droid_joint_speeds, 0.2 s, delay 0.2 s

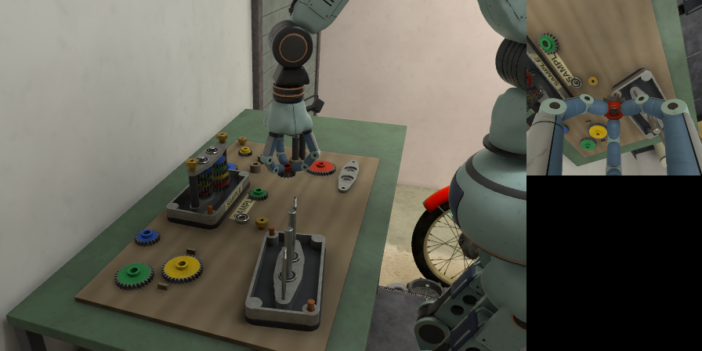R joints -23 27 111 -5 36 -98, 419 179 938, 1 0 -100, -57 82 -1, 19, tips 0 -18 132, 15 10 132, -15 8 132. Torso joints 303. Base. Camera 167 985 1353, 31 -84 -45, -94 -35 -1

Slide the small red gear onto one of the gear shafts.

[-0.47, 0.07, -0.11, -0.12, 0.07, 0.36, 0.97, 0.000, 0.000, 0.000, 0.000, -0.005, 0.000, 0.005, 0.000, 0.000, 0.000, 0.000, 0.000, 0.00]
